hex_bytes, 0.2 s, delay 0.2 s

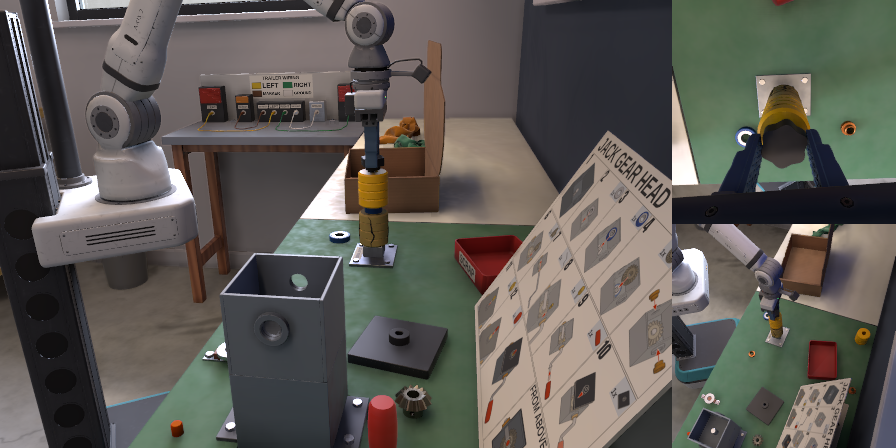R 57 228 969, 0 100 0, -14 0 -99, 39. Camera 421, -1 34 94, 100 4 0

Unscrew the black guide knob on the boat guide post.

8008008008067FF2CFBC0
